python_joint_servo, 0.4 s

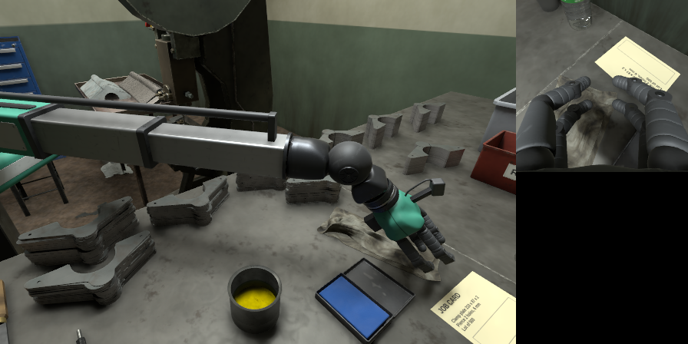R joints 7 232 232 4 -44 84, 1166 -115 816, 72 -3 -69, -4 -100 0, 27, tips 18 -22 146, 18 22 147, -18 22 146, -18 -22 147. Torso joints 655. Camera 899 -538 1220, -12 85 -52, 99 14 -1
arm.servo_j([0.113, 0.232, 0.232, 0.074, -0.762, 1.471])
arm.gripper.move(0.027)
arm.move_thumb(0.018, -0.022, 0.146)
arm.move_index(0.018, 0.022, 0.147)
arm.move_middle(-0.018, 0.022, 0.146)
arm.move_ring(-0.018, -0.022, 0.147)
torso.move(0.655)

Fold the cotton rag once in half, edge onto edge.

arm.servo_j([0.185, 0.246, 0.246, 0.514, -0.937, 0.811])
arm.gripper.move(0.028)
arm.move_thumb(0.018, -0.022, 0.147)
